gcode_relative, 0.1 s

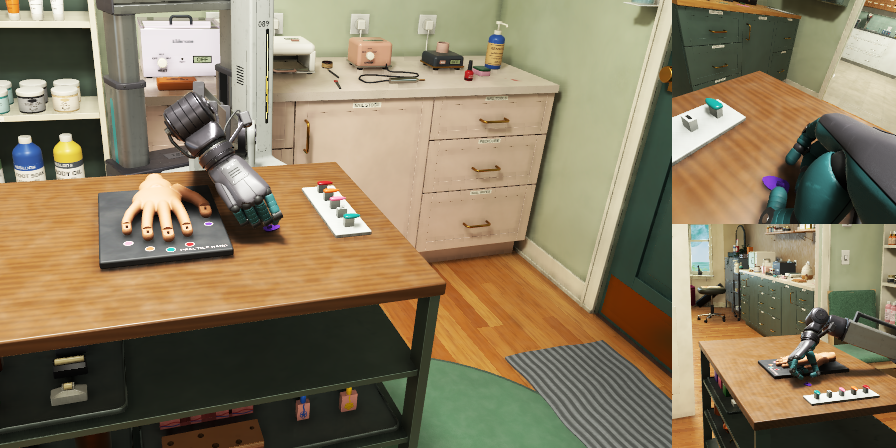R 683 -266 18, 5 42 -90, 100 -9 1, 12, tips 18 26 105, 17 69 105, 6 37 87, -9 31 78, -19 32 71. Camera 1547 -851 524, -68 59 -44, 63 78 6

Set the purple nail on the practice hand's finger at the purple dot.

G91 G1 X-0.6 Y0.8 Z-5.0 A0.4 B0.3 C-0.5 S12.1
